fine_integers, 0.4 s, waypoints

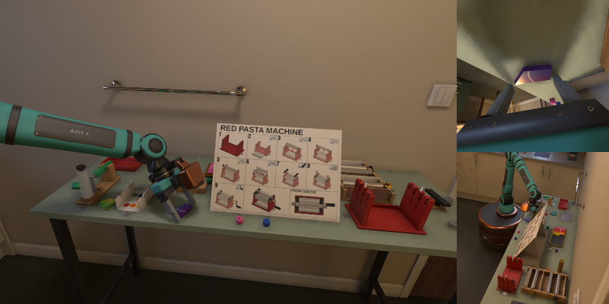R 174 -720 861, -37 -40 -84, 74 -68 0, 80. Base. Camera -455 -662 1343, 87 -28 -41, -29 -96 3
17374,-71984,86119,25745,11313,-7658,7993,0,0,0

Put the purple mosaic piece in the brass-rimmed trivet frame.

17402,-71927,86117,25738,11311,-7686,7195,5,-8,0
